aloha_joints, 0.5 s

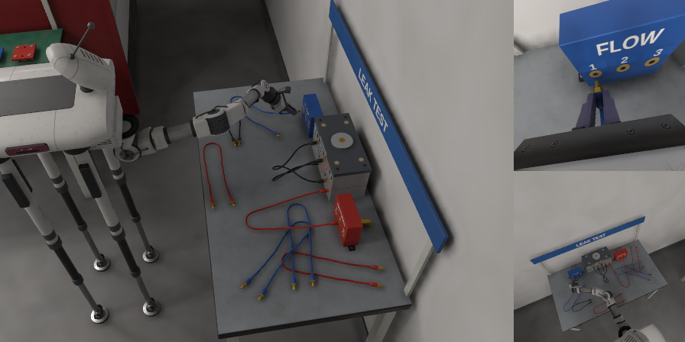R joints 4 101 -114 65 -114 56 76, 973 280 60, 69 -1 -72, 0 -100 1, 14. Torso joints 634. Base. Camera 556 -1363 1621, 9 64 -76, 99 -16 -2
[0.064, 1.763, -1.985, 1.140, -1.994, 0.975, 1.334, 0.13, 0.634, 0.000, 0.000, 0.000]

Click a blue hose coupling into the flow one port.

[0.033, 1.735, -1.978, 1.037, -1.968, 0.953, 1.259, 0.00, 0.634, 0.000, 0.000, 0.000]
